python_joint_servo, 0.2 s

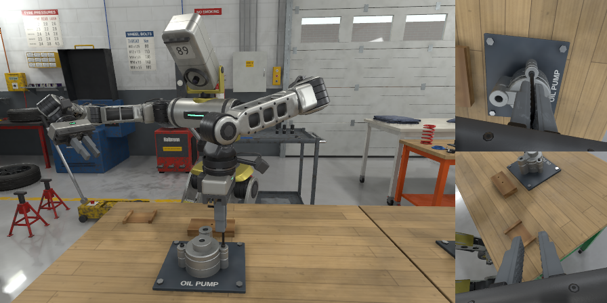R joints 86 54 -74 94 -53 70 -53, 470 -131 212, 0 77 -64, 100 0 0, 21. L joints 117 50 -125 86 -72 78 136, 494 322 114, 0 0 -100, 95 30 0, 5. Torso joints 340. Base. Camera 911 562 404, -85 -45 -26, -47 88 -1
right.servo_j([1.496, 0.951, -1.295, 1.645, -0.921, 1.225, -0.929])
right.gripper.move(0.021)
left.servo_j([2.043, 0.877, -2.184, 1.500, -1.253, 1.361, 2.371])
left.gripper.move(0.005)
torso.move(0.340)
base.move(0.000, 0.000, 0.000)

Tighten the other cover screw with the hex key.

left.servo_j([2.032, 0.886, -2.163, 1.506, -1.265, 1.371, 2.201])
left.gripper.move(0.000)
